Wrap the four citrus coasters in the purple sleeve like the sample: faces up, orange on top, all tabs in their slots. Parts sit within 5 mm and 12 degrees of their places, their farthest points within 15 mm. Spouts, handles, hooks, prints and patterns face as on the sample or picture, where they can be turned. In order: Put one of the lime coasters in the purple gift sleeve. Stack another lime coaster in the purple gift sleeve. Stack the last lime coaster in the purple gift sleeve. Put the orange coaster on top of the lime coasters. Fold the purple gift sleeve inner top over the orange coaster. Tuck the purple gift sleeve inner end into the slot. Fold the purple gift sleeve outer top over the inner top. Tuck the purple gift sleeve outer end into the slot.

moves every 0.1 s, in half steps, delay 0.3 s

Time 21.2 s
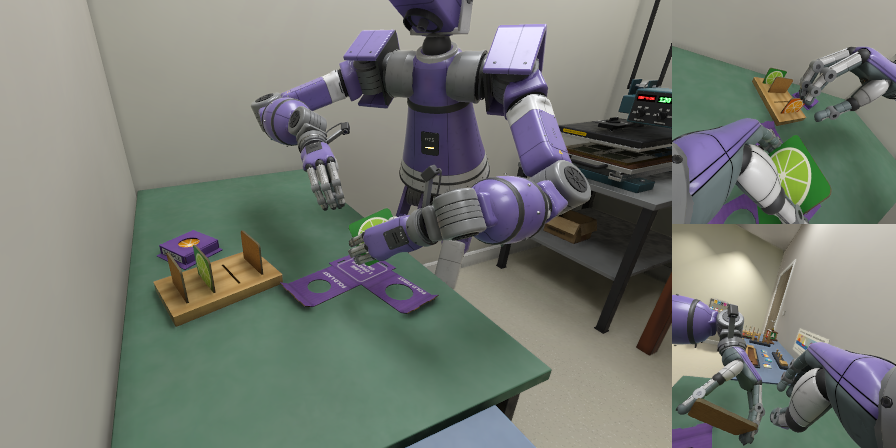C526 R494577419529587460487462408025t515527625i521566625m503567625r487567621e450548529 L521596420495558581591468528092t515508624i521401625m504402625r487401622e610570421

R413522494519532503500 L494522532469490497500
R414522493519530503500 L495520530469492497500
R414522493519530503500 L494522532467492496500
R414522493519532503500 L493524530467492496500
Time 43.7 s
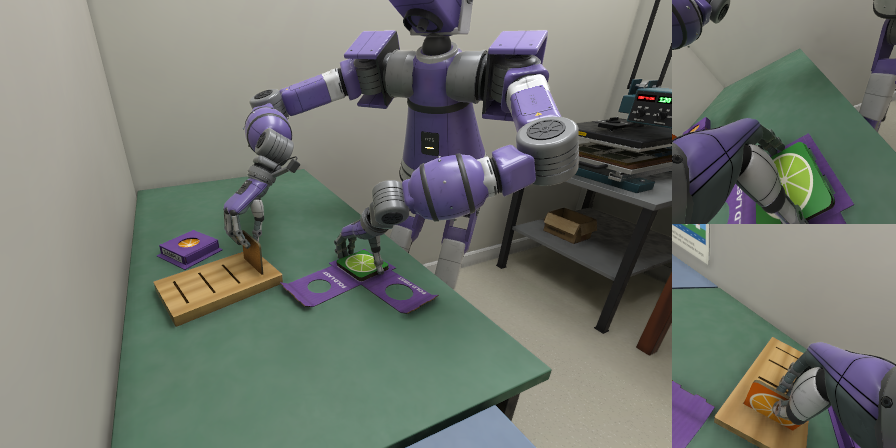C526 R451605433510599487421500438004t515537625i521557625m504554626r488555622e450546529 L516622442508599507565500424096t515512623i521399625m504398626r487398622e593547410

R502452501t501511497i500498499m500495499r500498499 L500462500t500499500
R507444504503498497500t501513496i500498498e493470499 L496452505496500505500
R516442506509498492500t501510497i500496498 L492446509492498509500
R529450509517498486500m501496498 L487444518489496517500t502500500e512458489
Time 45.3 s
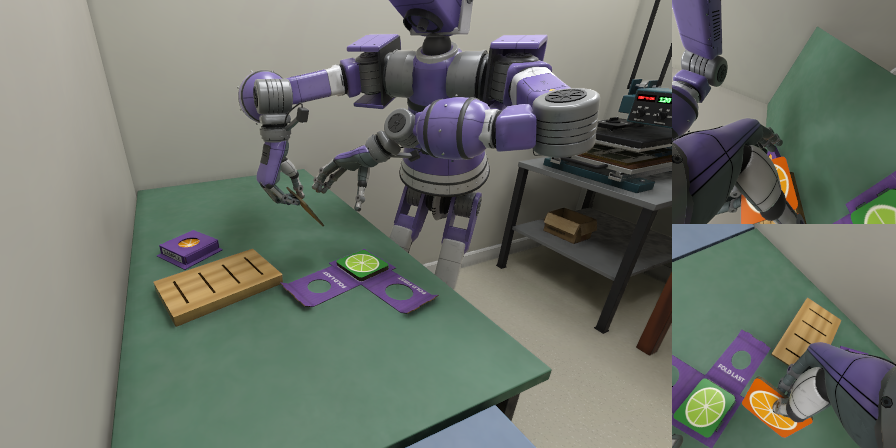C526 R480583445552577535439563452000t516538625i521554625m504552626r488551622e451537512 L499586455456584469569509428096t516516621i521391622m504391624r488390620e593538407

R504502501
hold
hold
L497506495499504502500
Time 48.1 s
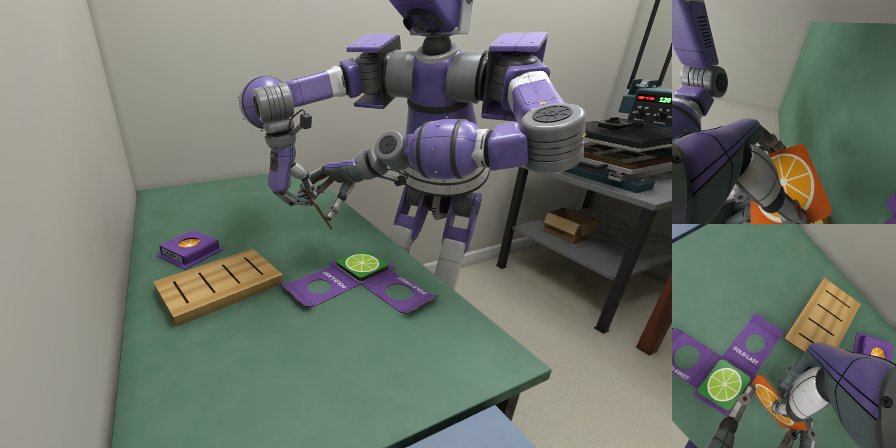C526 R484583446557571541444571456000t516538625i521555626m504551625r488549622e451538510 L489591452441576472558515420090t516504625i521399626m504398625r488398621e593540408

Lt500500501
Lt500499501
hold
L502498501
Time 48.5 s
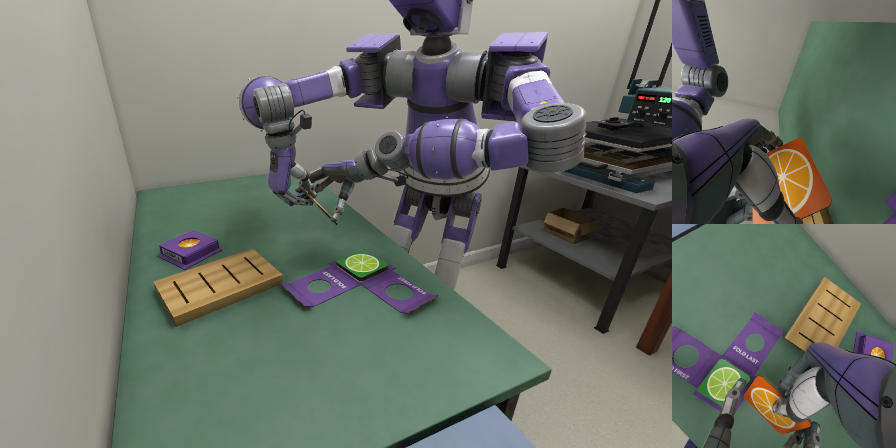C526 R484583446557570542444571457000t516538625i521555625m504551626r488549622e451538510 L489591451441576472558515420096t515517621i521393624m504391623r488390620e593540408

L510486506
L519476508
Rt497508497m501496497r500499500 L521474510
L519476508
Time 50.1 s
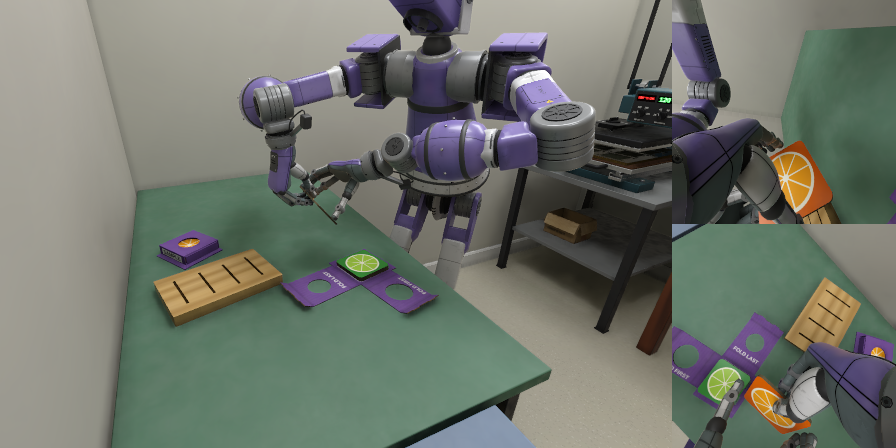C526 R484583446557570542444571457000t516538625i521555625m504551625r488549622e451538510 L490590451434571474551516415096t515515621i521395624m504391623r488390620e596540407

Lt500498500i500499500m500496499
Lt500496500i500501500m500495499
Lt500495501
L500502500t500492503i500508501m500506502r500505500
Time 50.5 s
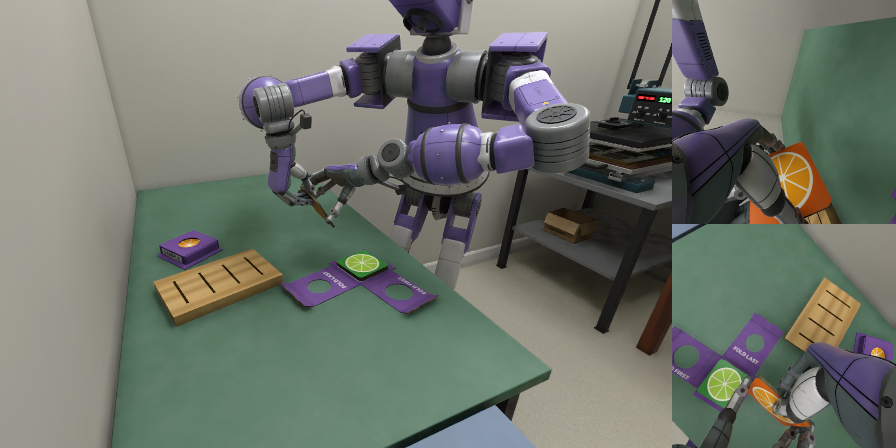C526 R484583446557571542444571456000t515537625i521554625m504551625r487548622e451538510 L489591451434571474551517415096t515510623i521400626m504396625r488399622e595541408

Lt499492503i500510501m500507502r500507500
L500500500t500491502m500507501
Lt500490502r500501500
Lr500501500
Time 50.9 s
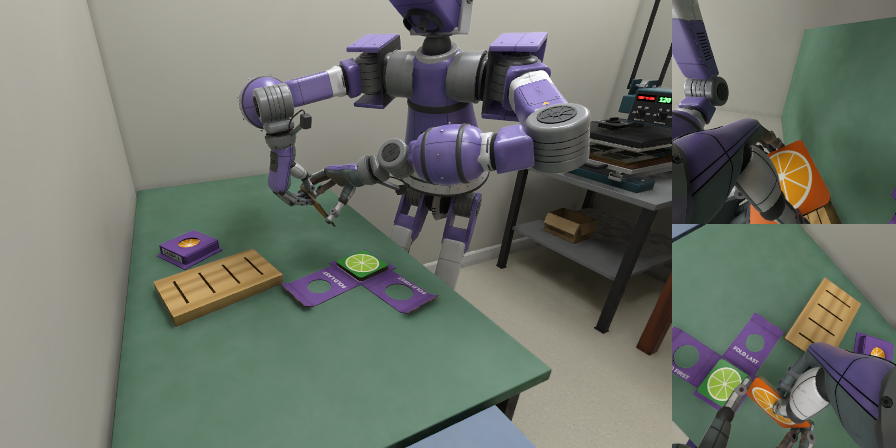C526 R484583446557571542444571457000t516537625i521554625m504551625r487548621e451538510 L489591451434570474551517415094t515509624i521401626m504398626r488401621e595541408

hold
Rt498507498i500497499m500497499
R500502500t499502500i500499500m500499500r500499500 L501502498
R503504500t500499500i500501500m500501500r500501500
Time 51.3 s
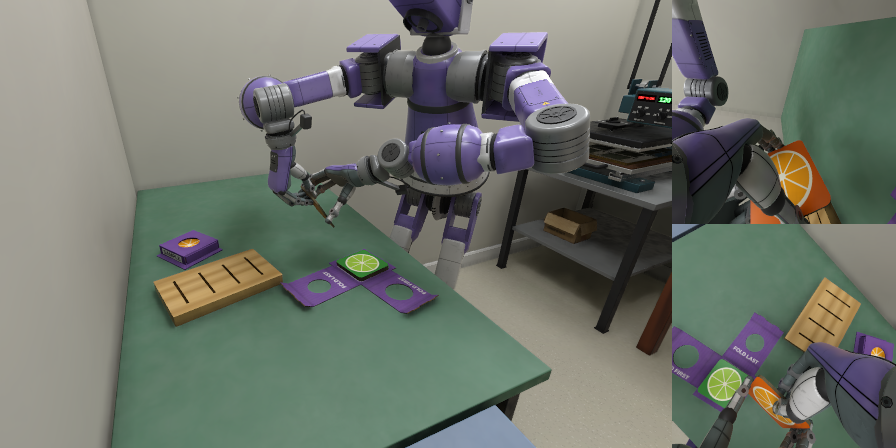C526 R484583446557571542444571457000t516537625i521554625m504551625r487547621e451538510 L489591451434571474551516415092t515508624i521402625m504401626r488401621e595541408

R506506500t500499500i500501500r500502500 L504504498
R507506498t500498500i500502500m500502500r500503500 L507506498
R504502495t500498500i500503500m500503500r500503500 L507508498
R498494490t499495499i500506500m500508500r500507500 L505506497
R489478485t499492499i500510500m500512500r500514500 L504504498
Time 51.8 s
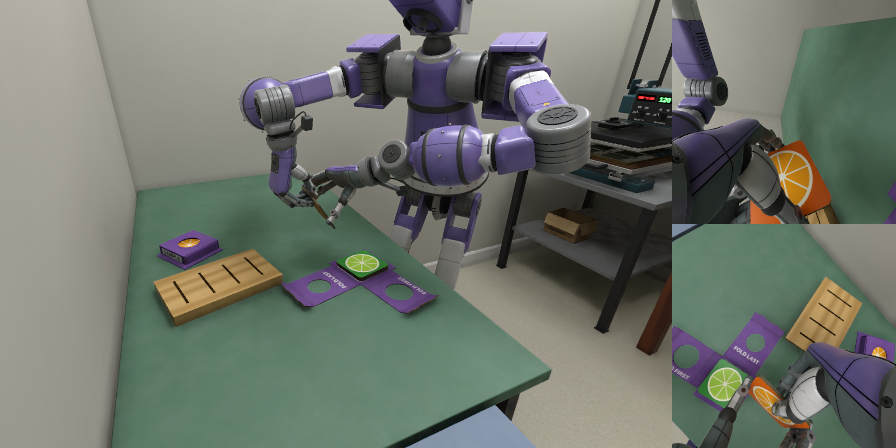C526 R485584446557570542444571457004t516535625i521556625m504553625r487549621e452539510 L490592450434571474551516415092t515508624i521402625m504401626r488401621e596541408

R484466481i500508500m500511500r500512500 L503502500
R484466481t500496500r500510500 L507506498502500494500
R490476487500500503500t500499500i500501500m500502500 L514510496506500487500
R502490494499502504500t500495500i500505500m500506500r500509501 L519516493510500479500
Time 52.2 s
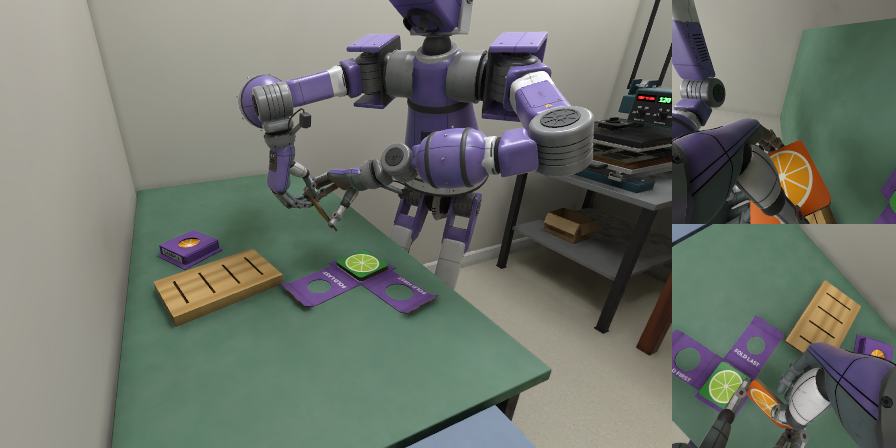C526 R483580443558570542445571457021t515529624i521565625m504564625r487561621e452537507 L491593450434570474551517415092t515508624i521402625m504401626r488401621e597542408

R513504500496502505500t500489500i500511500m500511500r500512501 L526522491513498472500
R517510504495500506500t500484500i500516500m500516500r500516500 L530526489514498468500t499492502i499509501r500503501
R522512505495500506500t500482500i500518500m500517500r500517500 L530526489514500468500
R520514507498502506500t500482500i500518500m500518500r500517500 L530526486514498468500
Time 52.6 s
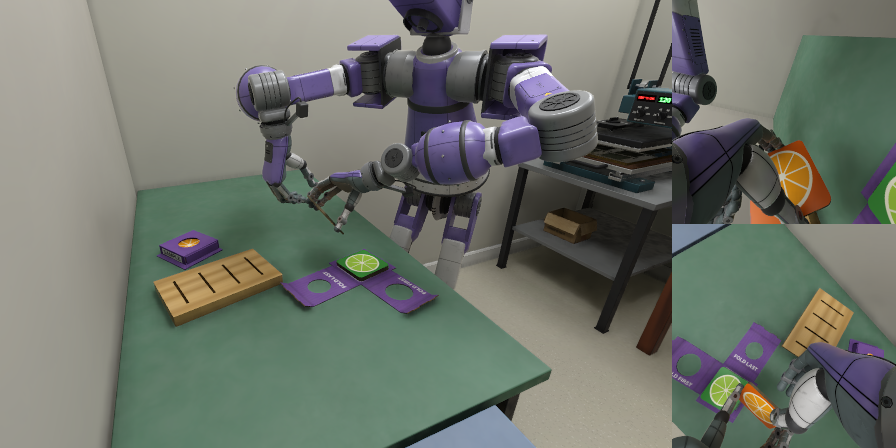C526 R483578441556572540442569456032t515523624i521570625m504571625r487571622e452536506 L496597449445581479553515417092t515508624i521402625m504401626r488401621e594531406

R519514506498502506500t500482500i500517500m500518500r500517500 L528526482514496468500i500507501r500501500e400376549
R517512504496502505500t500482499i500514500m500518500r500517500 L527524481512496471500e424418546
R517510504496500505500t500482496i500517496m500518498r500516497e499500502 L527522486512498471500e460470526
R517510504496500505500t500483493i500517492m500518494r500519494e499498502 L528524489513500472500e486506504
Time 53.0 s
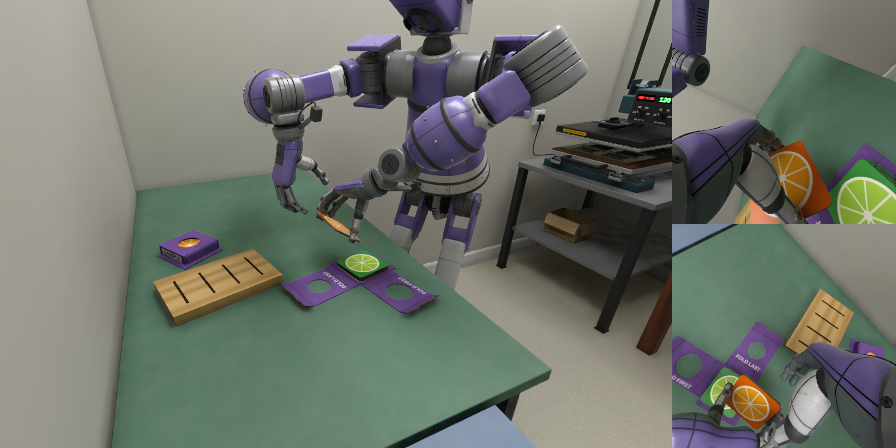C526 R488581443553576538439565455077t515501625i521593626m504593625r487592622e452537507 L503604446466593488558511419092t515510624i521403625m504401625r488403622e578507411

R519512506498502506500t499487494i500514493m500513494r500515493e499506502 L530528486513498469500e494520498
R517510504496502505500t500491495i500509495 L529526485513498469500e495524496
R519512506497500503500 L529530488514498468500e491528498
R515508504497500503500 L525522489512498473500e493522499
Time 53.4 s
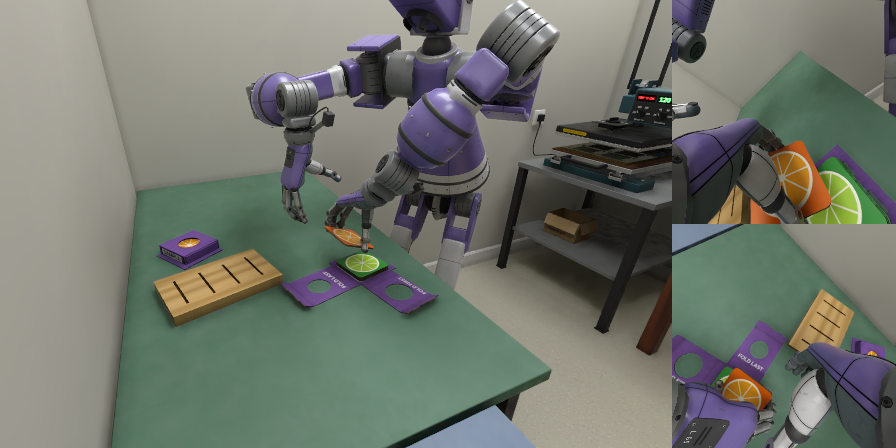C526 R492584444550579535436561454096t514479618i521615619m504616620r487616616e452537507 L511610443490599499560505420092t514510624i521403625m504401625r488402621e572505414

R512508505499500504500 L518516491507498482500e496516499
R507506504 L510510495503498490500e493508502
R503502500 Le496502502
hold
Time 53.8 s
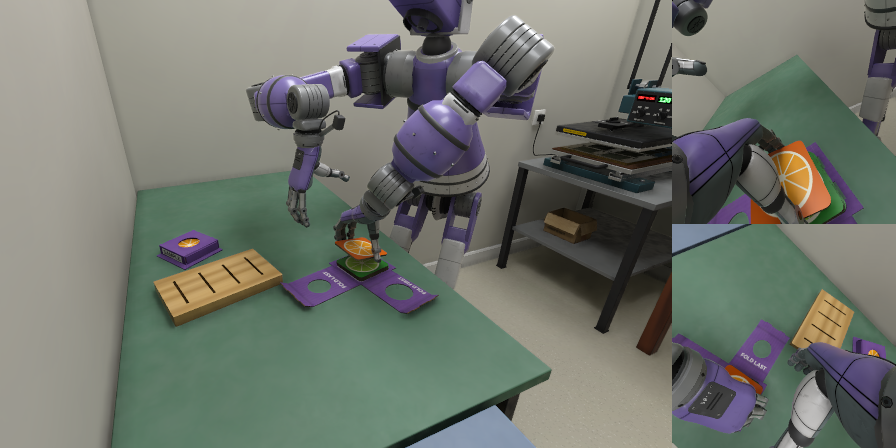C526 R495586445547581534434558453096t515476617i521617618m504617619r487618615e453538507 L516615441507600506561500421092t514510624i521403625m504401625r488402621e571510414

Lt501490502i499507501
L500498500500500500500
L500504500
L499514502500496500500
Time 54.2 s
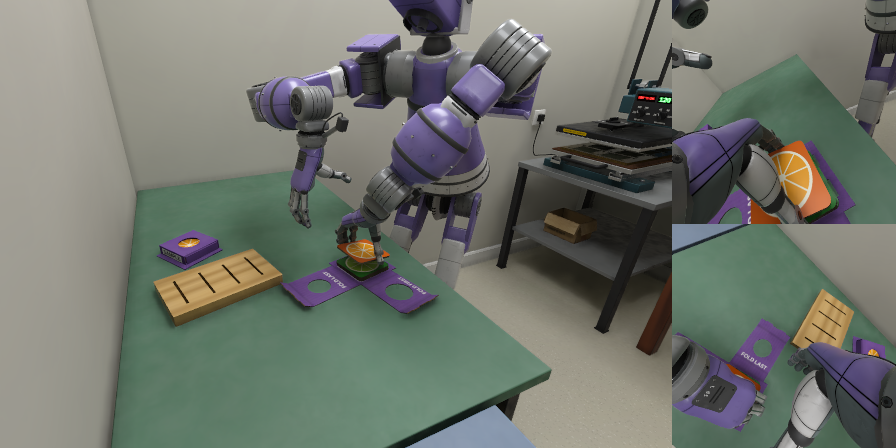C526 R495586445547581534434558453096t515476617i521617618m504617619r487618615e453538507 L516615441508599506562500421092t514509624i521403625m504401625r488402621e571510414

L499522504500494500500e505524494
L499528504500494500500e511532491
L499526502500494500500t500496501i500504501r500501500e509532492
L500518500t499500500i500501500r500500501e507522495
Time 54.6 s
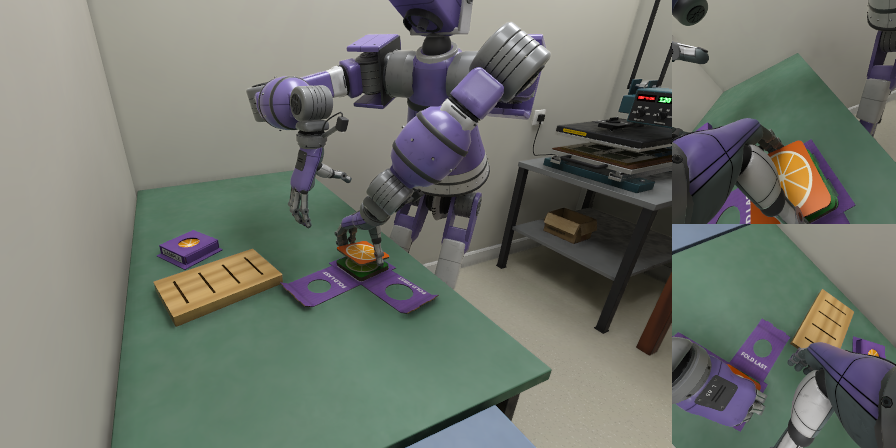C526 R495586445547581534434558453096t515476617i521617618m504617619r487618615e453538507 L516617441508599507563500423092t515509624i520403625m504401625r487402621e571513413

L500510500t500501500i500499500m500499500r500499500e505514497
Lt500501500i500498500m500498500r500498500e505510497
Lt500501500i500497500m500497500r500497500
Lt500502499i500497500m500496500r500497500
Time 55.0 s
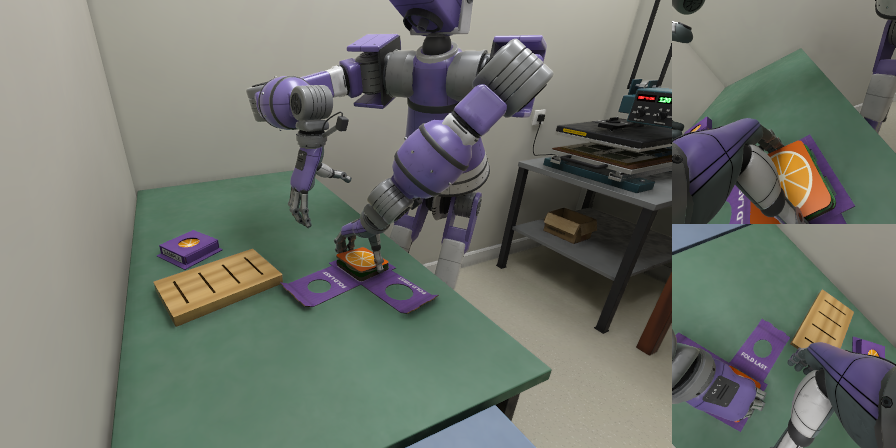C526 R495586445547581534434558453096t515476617i521617618m504617619r487618615e453538507 L516622442508599507565500424094t515511623i521402625m504401625r487401622e573518412

L500496500t500506497i500491497m500491498r500490498e505502497
L498488499t500504498e508496496
R502500501 L503474497e511482496
R504502501499502502500 L505458494e517468496
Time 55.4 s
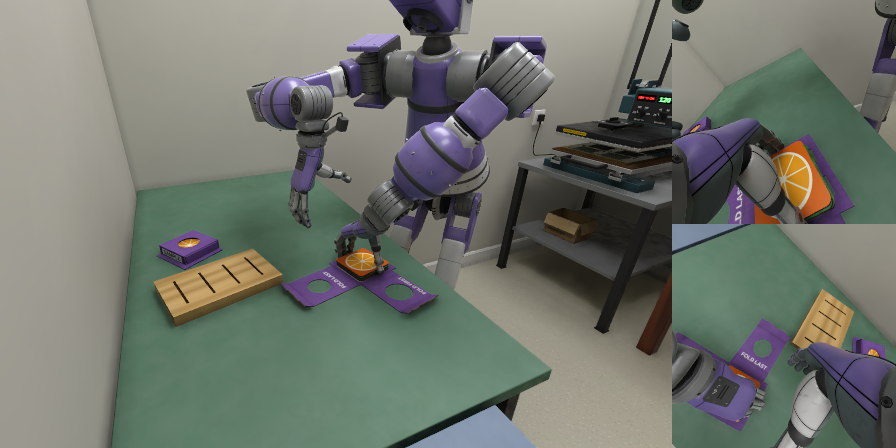C526 R495586445547581534434558453096t515476617i521617618m504617619r487618615e453539507 L516622442508599507565500424096t515513623i521397625m504396625r487397621e573519411

R517510504496502505500 L516456482498500499500t500496502i500504502m500504501r500504502e532470490
R535520509492502509500 L531466461496498499500e550478485
R549530513491502513500 L548482441494496498500t500495502e567494480
R560536516491502516500 L559496427494496498500i500501500m500499500r500502500e578508479
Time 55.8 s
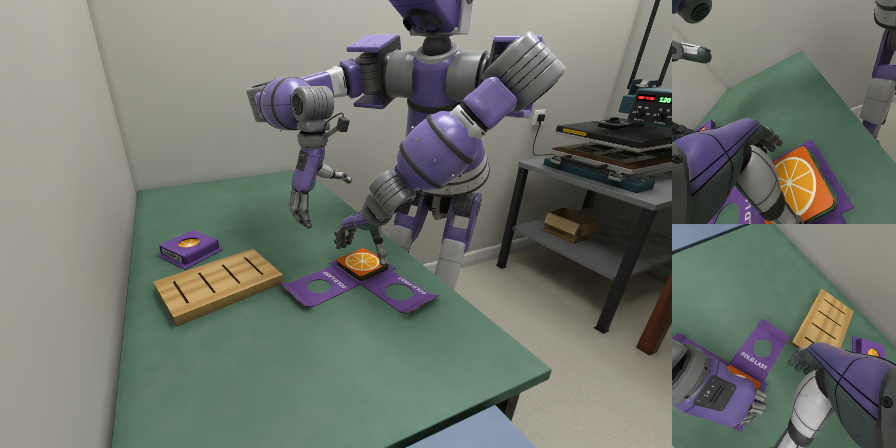C526 R497587445546583532433556452096t515476617i521617618m504617619r487618615e453539507 L518614440508599506565499424096t515515622i521391623m504391624r487391620e578513410

R564540517490504518500 L563506422494496498500t500499500m500501500r500501500e584522482
R565542516487504518500 L565508421493496496500m500502501e585528486
R567542517487504518500 L564506418491496498500t500495501i500502501m500504501e583530492
R568540519490504518500e538522449 L565508421491496498500t501500500i500501501m500501500e576534497
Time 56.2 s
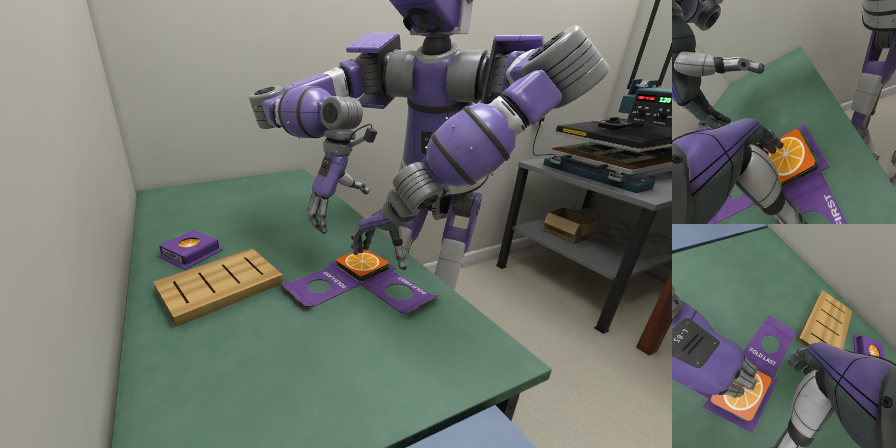C526 R508595448537590525425544450096t515476617i521617618m504617619r487618615e456544502 L530612425509600502568495426096t515510624i521395624m504394625r487395621e594515406

R567540517490504518500e543504437 L563506420491494498500m500499500e570534501
R564542517487504518500e551496431 L563508420493494496500e554524504
R564540517487504518500e563496425 L565508421491496495500
R565542519490504518500e578500424 L565508421490496497500t500501500
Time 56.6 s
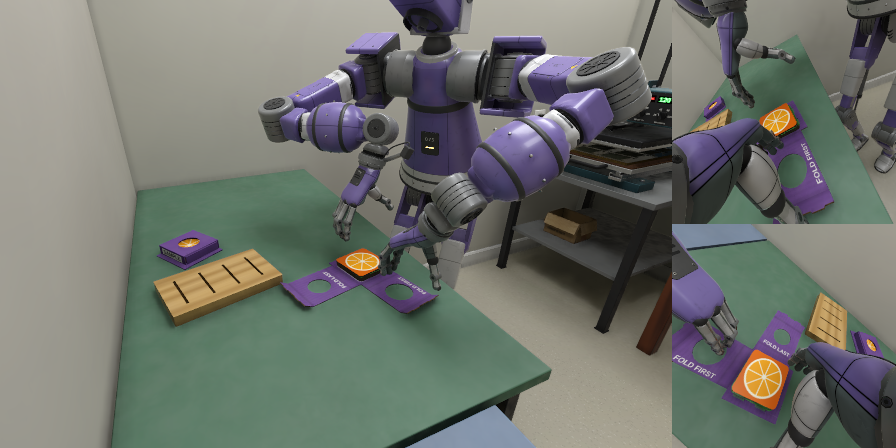C526 R523604452524596516419529449096t515476617i521617618m504617619r487618615e465548491 L544613406511599496570489430096t515509624i521396625m504396625r487395622e612522405

R564540518490502518500e586502429 L560506423491496498500
R561538515489502517500e588518446 L558506426494496498500
R551532514491504513500e576534470 L550506438494496498500
R536524510495502509500e553538490 L535504456494498498500
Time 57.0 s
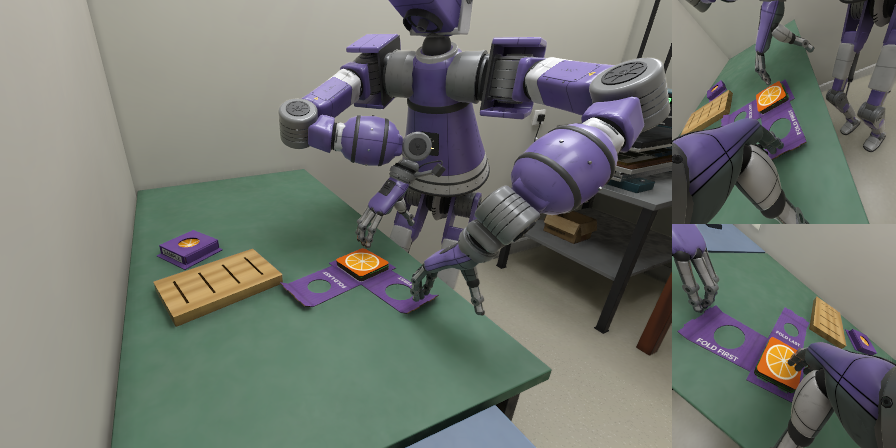C526 R538614455509599505414510449096t515476617i521617618m504617619r487618615e481548475 L560615386514599490572483433096t515511623i521396625m504395625r487395622e620524406

R520514507498500506500e530526499 L518502476496498499500
R507506504 L508502491
hold
hold
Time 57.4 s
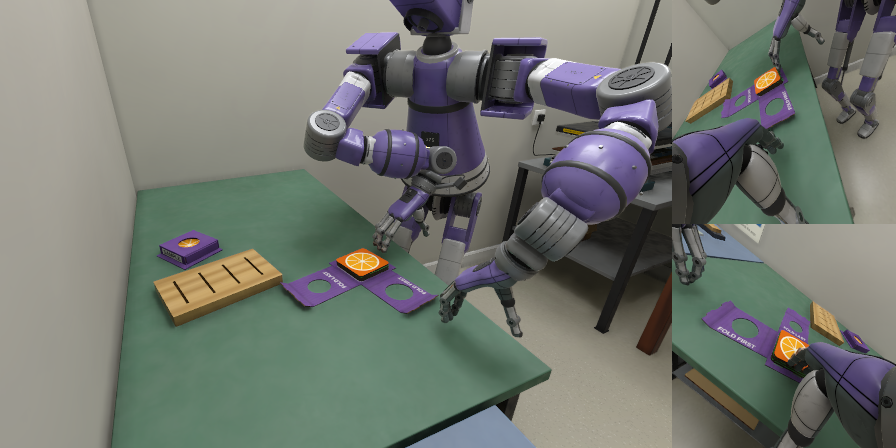C526 R545619457502600502413503450096t515476617i521617618m504617619r487618615e493555471 L567616378515598487574481435096t515511623i521396625m504395625r487395622e622526407

hold
Lt505497501i501498499
Lt531478502i502487495m500492499r500497499
Lt555448490i504473485m500478495r499487496
Lt554421470i505464476m501462486r497474488
Lt520411453i504471477m501466483r496468481
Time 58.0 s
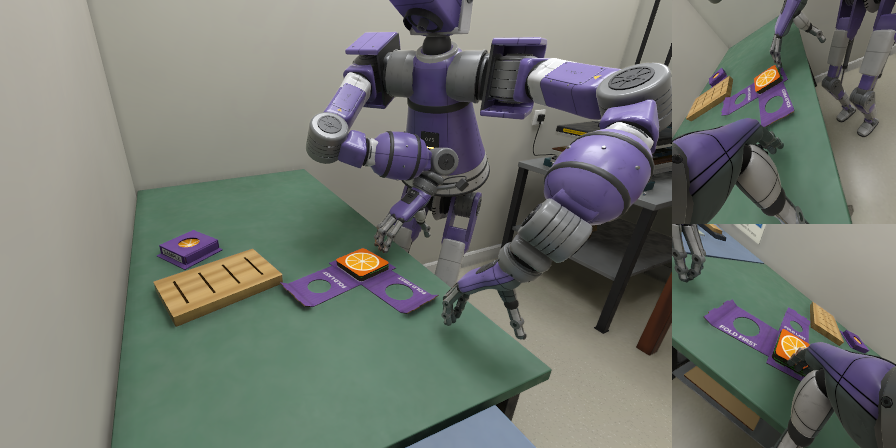C526 R545619457502600502413503450096t515476617i521617618m504617619r487618615e494555471 L567616378515598487574480435096t518509624i521396625m504395625r487395622e622526407

Lt487431459i503482483m501478486
Li501494493m500490491r498489491
Lt488487492i501498497m500493494r499493493
Lt493495498m500495495
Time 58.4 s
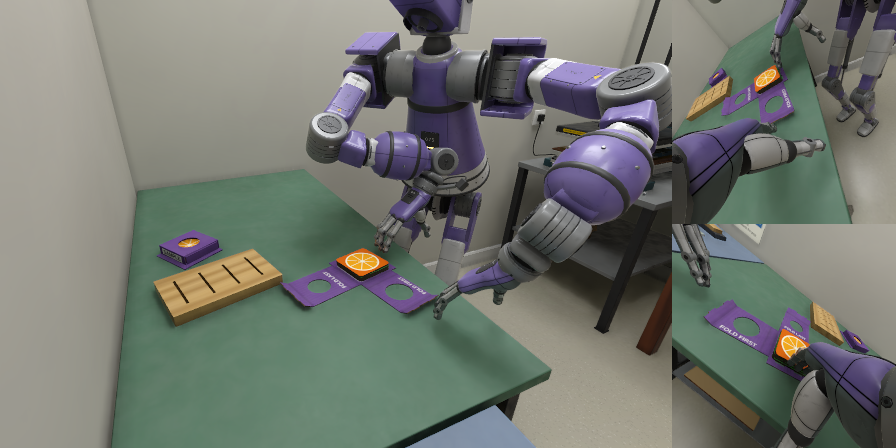C526 R545619457502600502413503450096t515476617i521617618m504617619r487618615e494555471 L567616378515598487574480435048t578422589i526360602m504356611r484365607e622526407

R500504500 L499504502
R500512500 L499512502
R502520501e502516507 L499520502t498499499
R502526501e501524511 L497528503
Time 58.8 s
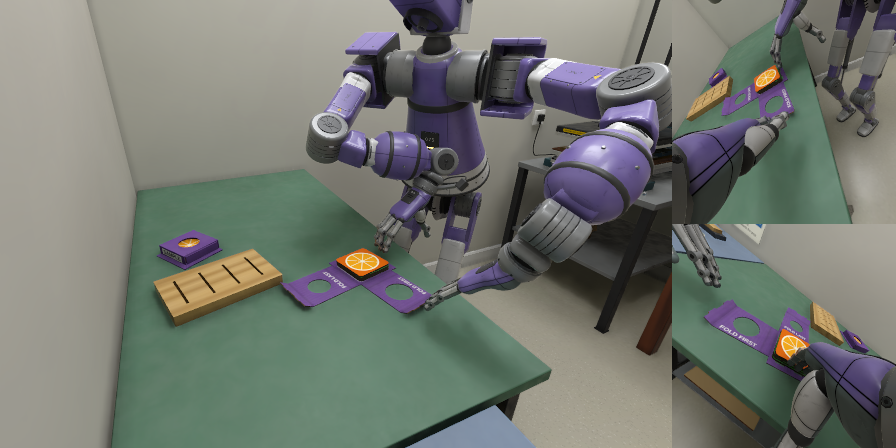C526 R545619457502600502413503450096t515476617i521617618m504617619r487618615e494555471 L567616378515598487574480435030t557397575i527357597m504347603r483355598e622526407

R500526500e502520510 L497528503
R500522500 L499524504
R500516500 L497518503t501500500
R500516500 L499512502
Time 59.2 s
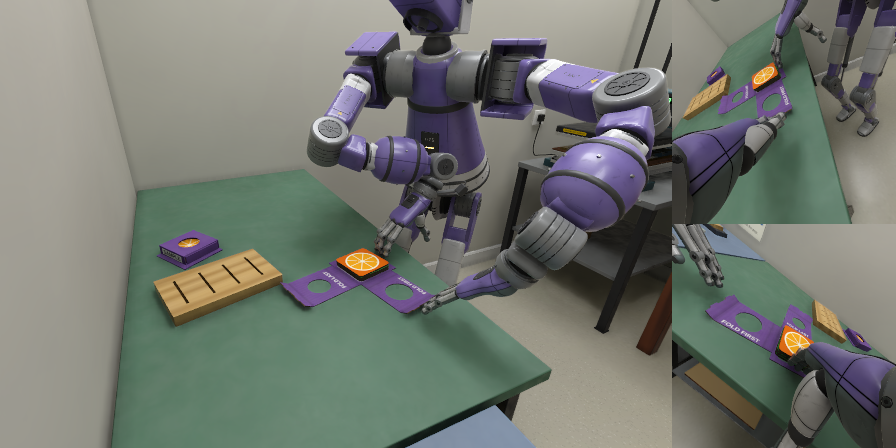C526 R545624457502600502413503450096t515476617i521617618m504617619r487618615e494559473 L567621379515598487574480435029t555396574i527357597m504347602r483355598e620529406

Rm500500501 L497506500
hold
R497512500m501499502
R497512500502500494500m501499503
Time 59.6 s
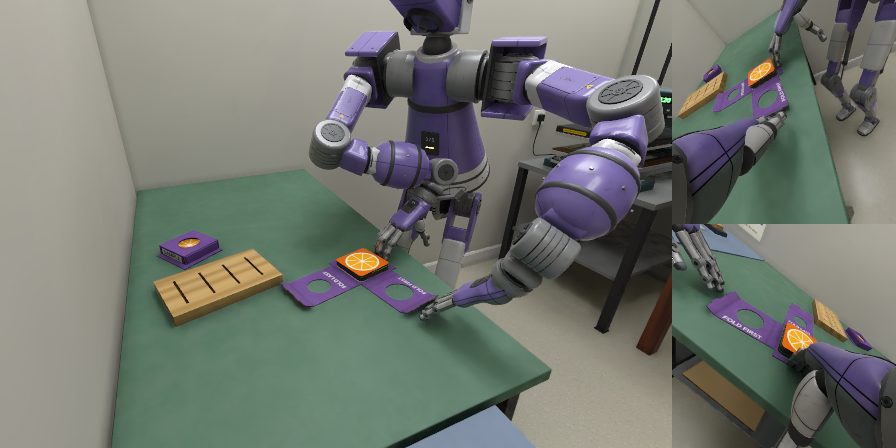C526 R545626457500600500413500450096t515476617i521617618m504618617r487618615e496560472 L566624379515598487574480435029t556396574i527357597m504347602r483355598e619530406

hold
hold
L496500505
L492500509
